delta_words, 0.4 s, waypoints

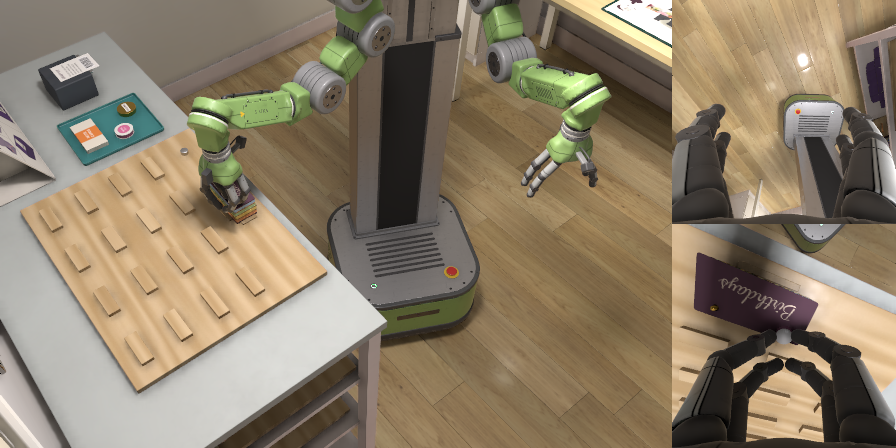R -272 1200 1097, 0 100 0, 86 0 -51, 15, tips 18 -15 146, 18 16 146, -18 9 144, -18 -8 144. L 488 1187 1133, 0 100 0, -98 0 -20, 126, tips 18 74 147, 18 -74 147, -18 -74 147, -18 74 147. Base. Camera 1285, -1 76 65, 100 2 0

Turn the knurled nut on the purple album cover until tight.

R left 9 away 13 cw 54 close 15t500505498i500494498m500500500r500500500 L right 0 B500500500
